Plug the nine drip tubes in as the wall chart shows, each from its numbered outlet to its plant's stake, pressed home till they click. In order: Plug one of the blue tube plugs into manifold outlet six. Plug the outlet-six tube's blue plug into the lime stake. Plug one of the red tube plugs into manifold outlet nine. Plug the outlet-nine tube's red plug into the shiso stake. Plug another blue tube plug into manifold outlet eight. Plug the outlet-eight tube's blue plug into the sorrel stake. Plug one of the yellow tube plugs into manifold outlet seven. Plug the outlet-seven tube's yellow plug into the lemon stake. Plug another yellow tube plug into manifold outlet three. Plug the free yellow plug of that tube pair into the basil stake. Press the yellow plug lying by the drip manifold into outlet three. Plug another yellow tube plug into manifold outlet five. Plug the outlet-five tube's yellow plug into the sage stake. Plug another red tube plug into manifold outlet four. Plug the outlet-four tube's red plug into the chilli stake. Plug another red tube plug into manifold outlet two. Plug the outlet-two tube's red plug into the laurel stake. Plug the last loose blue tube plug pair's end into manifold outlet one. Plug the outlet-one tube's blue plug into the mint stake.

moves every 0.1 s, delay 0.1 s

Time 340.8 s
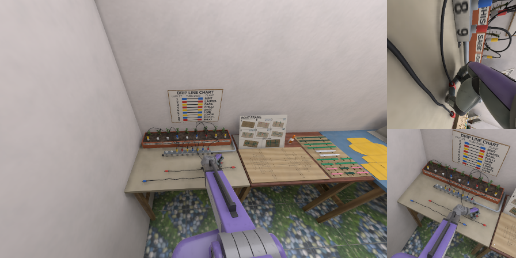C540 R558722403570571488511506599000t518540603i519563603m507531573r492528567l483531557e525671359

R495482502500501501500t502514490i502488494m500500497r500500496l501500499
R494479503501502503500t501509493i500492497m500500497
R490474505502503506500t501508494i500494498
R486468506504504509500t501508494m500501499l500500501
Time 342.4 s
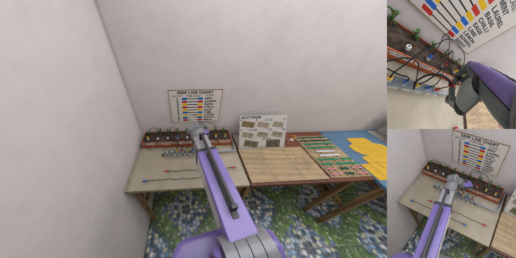C540 R513669423512599497538498593000t517540604i518562604m507532570r492528564l483531556e505619374

R450480523507507516500
R447484523506507517500
R446488523507507518500
R446492524507507517500
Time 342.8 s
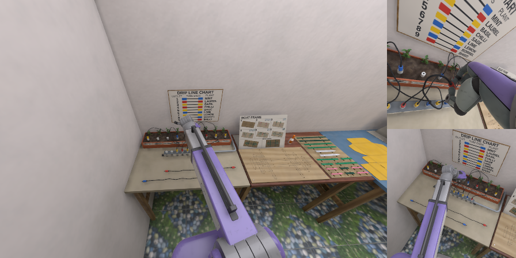C540 R495663431494600504546499589000t517540604i518562604m507532570r492528564l483531556e497614379

R447496524507507517500
R446500524507507517500
R446506523507507517500
R446511523507507517500
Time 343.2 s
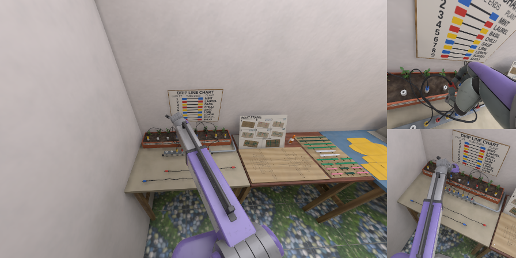C540 R473661441473595515554503584000t517540604i518562604m507532570r492528564l483531556e484614385

R449518522507507517500
R453527520507507517500
R460537516507507517500
R468547513507507517500
